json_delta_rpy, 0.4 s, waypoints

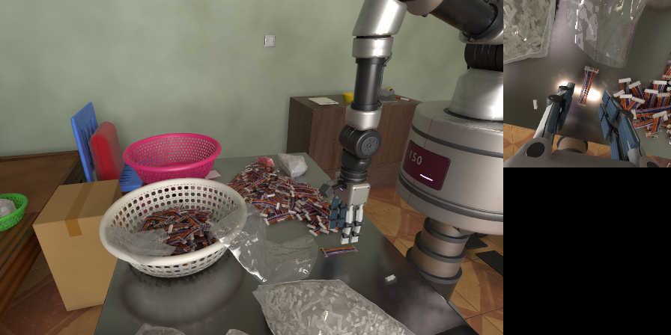R 380 27 827, 0 0 -100, 4 -100 0, 54. Camera 750 591 1311, -18 -88 -43, -98 19 1

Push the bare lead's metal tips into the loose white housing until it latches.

{"arm": {"position": {"x": 2.4, "y": -1.4, "z": -5.9}, "rotation": {"roll": 0.0, "pitch": 0.0, "yaw": -1.8}}}
